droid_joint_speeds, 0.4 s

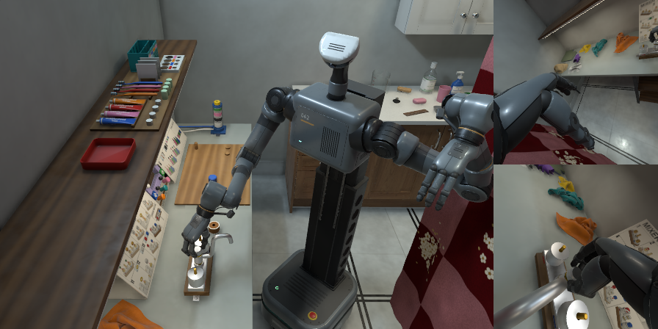R joints 19 18 -28 97 5 -73 35, 615 -137 128, 0 1 -100, 100 1 0, 29, tips 16 25 123, 26 69 124, 6 71 125, -13 42 57. L joints -24 67 89 135 107 -114 23, 266 442 544, 0 0 -100, -100 0 0, 96, tips 17 13 122, 29 -106 123, 6 -107 125, -18 -107 121. Torso joints 775. Base. Camera 1124 594 1158, -58 -56 -60, -69 72 0

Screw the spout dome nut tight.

[0.29, 0.54, 0.02, -0.13, 1.82, 0.26, -2.07, 0.65, 0.000, -0.003, 0.000, 0.000, 0.006, 0.001, 0.000, 0.006, 0.000, 0.000, -0.004, 0.014, 0.00, -0.01, -0.01, -0.01, -0.01, 0.00, -0.01, 0.00, 0.000, 0.000, 0.000, 0.000, 0.000, 0.000, 0.000, 0.000, 0.000, 0.000, 0.000, 0.000, 0.000, 0.000, 0.000, 0.000]
